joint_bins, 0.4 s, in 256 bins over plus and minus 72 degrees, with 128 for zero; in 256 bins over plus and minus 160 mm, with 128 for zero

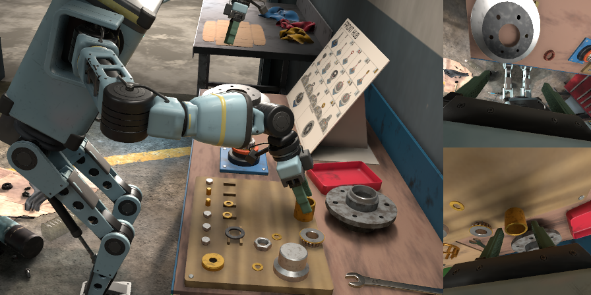R joints 105 71 -82 93 -111 61 36, 591 -492 45, 46 -8 -89, 17 99 0, 58. L joints 138 57 -95 110 -56 92 -123, 420 227 209, -23 -27 -94, 5 -96 27, 110. Torso joints 379. Base. Camera 346 -1474 654, 4 89 -45, 100 -1 7

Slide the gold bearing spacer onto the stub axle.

126 127 127 127 127 125 129 135 128 128 128 128 128 128 128 255 128 128 128 128
